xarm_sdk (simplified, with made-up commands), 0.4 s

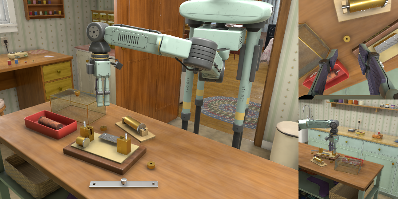R 644 -310 968, 10 5 -99, 59 80 10, 48. Base. Camera 1394 254 1331, -84 -41 -36, -44 90 2
arm.set_servo_cartesian([644.2, -310.4, 967.7, 174.1, 3.0, 143.0])
arm.set_gripper_position(342)
base.move(0.0, 0.0, 0.0)

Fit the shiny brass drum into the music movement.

arm.set_servo_cartesian([619.3, -264.5, 958.9, 168.8, -8.0, 110.7])
